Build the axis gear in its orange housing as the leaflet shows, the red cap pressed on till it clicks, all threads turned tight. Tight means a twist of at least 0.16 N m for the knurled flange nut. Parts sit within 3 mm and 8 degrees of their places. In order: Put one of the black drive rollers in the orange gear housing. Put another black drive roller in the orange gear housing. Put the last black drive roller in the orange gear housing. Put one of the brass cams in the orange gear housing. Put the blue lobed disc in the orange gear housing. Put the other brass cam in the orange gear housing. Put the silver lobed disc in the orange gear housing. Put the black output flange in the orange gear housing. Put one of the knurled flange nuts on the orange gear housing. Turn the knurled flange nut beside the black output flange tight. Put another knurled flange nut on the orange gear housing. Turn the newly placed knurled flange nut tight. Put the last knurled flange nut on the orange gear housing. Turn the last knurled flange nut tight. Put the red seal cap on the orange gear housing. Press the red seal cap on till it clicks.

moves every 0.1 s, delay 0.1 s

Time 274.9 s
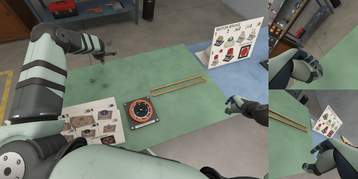C561 R612636302500600500537500593020t512516604i513562605m505536562r492534555e601522255 L446651392500600500543500410018t513476604i520445606m506445605r492464547e442555320 E512560

B480463501
B475453501
B471447500
B470445501
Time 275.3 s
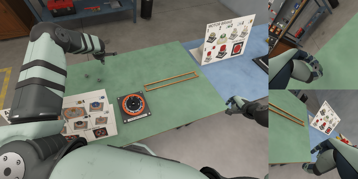C561 R613636302500600500537500593020t512516604i513562605m505536562r492534555e600522256 L447651392500600500543500409018t513476604i520445606m506445605r491464547e441554321 E512560

B472449501
B476456501
B481465500
B487477500
